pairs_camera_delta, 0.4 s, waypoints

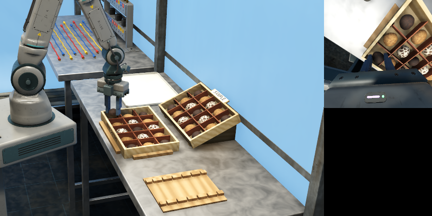R -184 10 1904, -4 91 41, 91 20 -36, 33. Base. Camera 1706, 4 -91 -41

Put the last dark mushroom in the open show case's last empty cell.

position x=-1 y=+21 z=+10 rotation rx=+0.0 ry=+0.1 rz=+0.0 grip=-2 | base forward=+0 left=+0 turn_left=+0.0
